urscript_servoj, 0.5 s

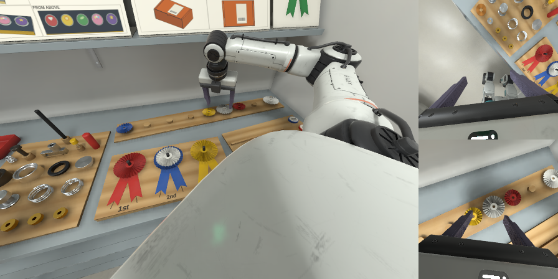R joints 111 82 -105 107 72 -96 90, 427 -527 75, 15 -36 -92, -92 -39 1, 91. L joints 132 44 -99 103 -55 103 -102, 382 198 248, 0 0 -100, 30 -95 0, 128. Torso joints 284. Base. Head -52 46. Camera 120 -63 414, 43 -55 -72, -78 -62 0
servoj([1.9359, 1.4281, -1.8258, 1.8756, 1.2535, -1.6730, 1.5768]) # right
rq_move(74) # right
servoj([2.3099, 0.7724, -1.7230, 1.7997, -0.9651, 1.8039, -1.7735]) # left
rq_move(0) # left
set_torso([0.284])
set_base([0.000, 0.000, 0.0000])
set_head([-0.9022, 0.8009])

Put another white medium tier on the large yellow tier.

servoj([1.8724, 1.4546, -1.8332, 1.7554, 1.1951, -1.5919, 1.5521]) # right
set_base([0.000, 0.000, 0.0001])
set_head([-0.9005, 0.8001])
